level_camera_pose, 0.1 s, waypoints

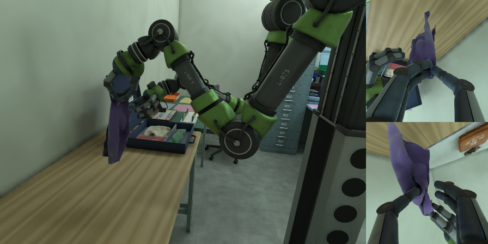R -158 220 768, -51 40 -76, 78 -14 -60, 30, tips 0 -24 145, 12 23 147, -12 23 146. L -193 158 720, -34 88 32, -90 -21 -38, 0, tips 0 16 143, 12 1 145, -12 2 144. Base. Camera 1356, 1 31 95, 100 -5 0
R460555442449540424578486440030t500500500i500500500m500500500 L452540430466588532410479462000t500500500i500500500m500500500 B500500500

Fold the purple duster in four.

Rt500499501m500499500 Lt500475487i500519489m500517489
